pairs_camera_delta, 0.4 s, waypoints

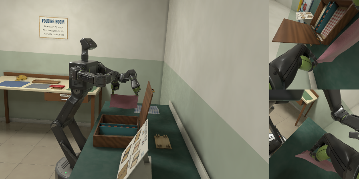R -199 35 2170, -5 97 24, 0 -24 97, 0, tips 14 32 125, 18 45 124, 6 45 64, -10 43 57, -21 42 52. L 22 50 2163, 34 91 22, 1 -23 97, 0, tips 13 -38 123, 17 -51 124, 7 -45 63, -10 -43 56, -22 -41 51. Base. Camera 777, 6 -97 -23

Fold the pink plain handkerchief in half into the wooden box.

R: position x=+6 y=+1 z=+5 rotation rx=-0.2 ry=-0.1 rz=+0.4 thumb thumb_x=+1 thumb_y=+9 thumb_z=-3 index index_x=+0 index_y=-6 index_z=-3 middle middle_x=+0 middle_y=+0 middle_z=-1 ring ring_x=+0 ring_y=+0 ring_z=+0 little little_x=+0 little_y=+0 little_z=-1 | L: position x=+7 y=+2 z=+5 rotation rx=-0.3 ry=-0.1 rz=+0.4 thumb thumb_x=+4 thumb_y=-14 thumb_z=-5 index index_x=+2 index_y=+11 index_z=-4 middle middle_x=+0 middle_y=+1 middle_z=+1 ring ring_x=+0 ring_y=+0 ring_z=+0 little little_x=+1 little_y=+1 little_z=+1 | base forward=-7 left=-22 turn_left=+0.1
